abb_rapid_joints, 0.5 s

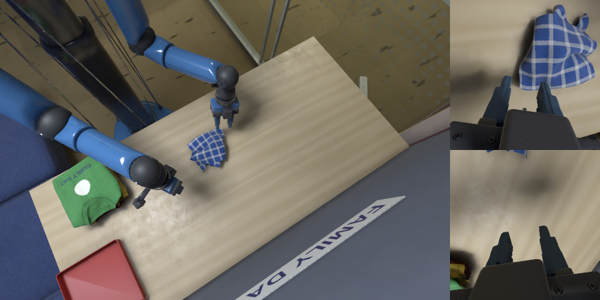R joints -30 22 81 2 -96 -90, 521 45 154, 9 8 -99, 86 50 12, 40. L joints 30 -8 106 18 -92 -47, 398 321 96, 24 -22 -95, -33 -93 14, 39. Torso joints 801. Base. Camera 721 128 993, -25 15 -96, 54 84 0
T_ROB_R: MoveAbsJ [-29.9,21.6,81.1,1.7,-96.0,-89.9], vmax, fine, tool0;
T_ROB_R: g_MoveTo 40.1;
T_ROB_L: MoveAbsJ [30.4,-7.9,105.5,18.2,-91.9,-47.2], vmax, fine, tool0;
T_ROB_L: g_MoveTo 38.5;
Set_torso [800.8];
Set_base [0.0,0.0,0.0];

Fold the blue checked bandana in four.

T_ROB_R: MoveAbsJ [-30.4,19.9,81.7,1.8,-94.8,-84.3], vmax, fine, tool0;
T_ROB_L: MoveAbsJ [30.9,-5.9,111.7,17.5,-99.2,-56.5], vmax, fine, tool0;
T_ROB_L: g_MoveTo 41.5;
Set_base [-0.1,-0.1,0.0];
